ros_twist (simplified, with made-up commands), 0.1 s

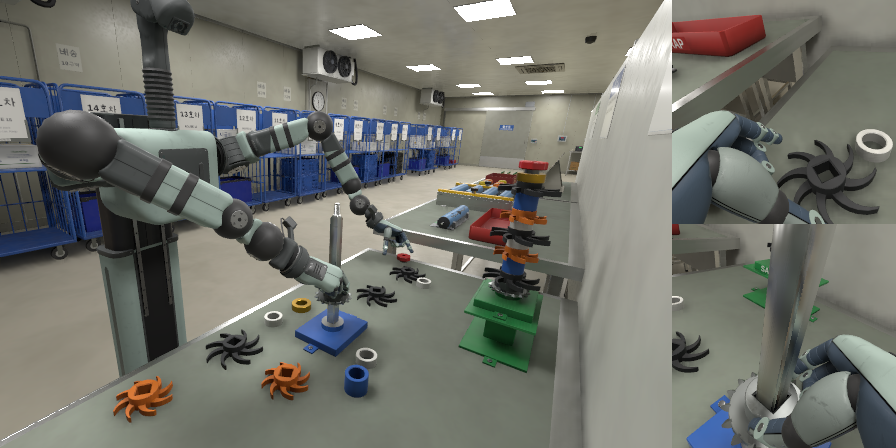R 568 -3 111, -10 61 -79, 99 15 -1, 24, tips 12 15 105, 12 65 106, 5 38 53, -9 36 47. L 591 414 70, 43 -44 -79, -70 -71 1, 60, tips 13 11 103, 13 -88 104, 5 -37 62, -9 -34 55. Base. Camera 858 -573 437, -43 86 -27, 89 46 4

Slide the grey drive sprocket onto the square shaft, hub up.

right_twist: {linear: {x: -0.002, y: 0.001, z: -0.180}, angular: {x: 0.00, y: 0.00, z: 0.00}}
right_gripper: {position: 0.009}
right_thumb: {thumb_x: 0.000, thumb_y: 0.000, thumb_z: 0.000}
right_index: {index_x: 0.000, index_y: 0.000, index_z: 0.000}
right_middle: {middle_x: 0.000, middle_y: 0.000, middle_z: 0.000}
right_ring: {ring_x: 0.000, ring_y: 0.000, ring_z: 0.000}
left_twist: {linear: {x: 0.018, y: 0.002, z: 0.002}, angular: {x: 0.00, y: 0.00, z: 0.00}}
left_gripper: {position: 0.060}
left_thumb: {thumb_x: 0.000, thumb_y: 0.000, thumb_z: 0.000}
left_index: {index_x: 0.000, index_y: 0.000, index_z: 0.000}
left_middle: {middle_x: 0.000, middle_y: 0.000, middle_z: 0.000}
left_ring: {ring_x: 0.000, ring_y: 0.000, ring_z: 0.000}
cmd_vel: {linear: {x: 0.000, y: 0.000}, angular: {z: 0.00}}
